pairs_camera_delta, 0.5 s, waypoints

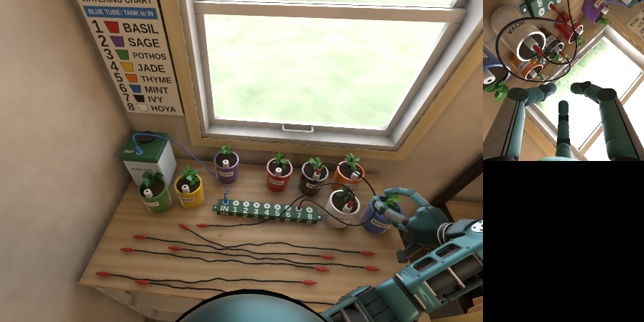R 389 108 640, -35 -39 85, -31 -81 -50, 28, tips 0 -22 152, 19 11 152, -20 11 153. Base. Head 6 48. Camera 818, 0 -66 -75

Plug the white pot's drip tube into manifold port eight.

position x=-78 y=-40 z=-11 rotation rx=+12.7 ry=-10.2 rz=+29.2 grip=-1 thumb thumb_x=+0 thumb_y=+1 thumb_z=+0 index index_x=+0 index_y=+0 index_z=+0 middle middle_x=+0 middle_y=+0 middle_z=+0
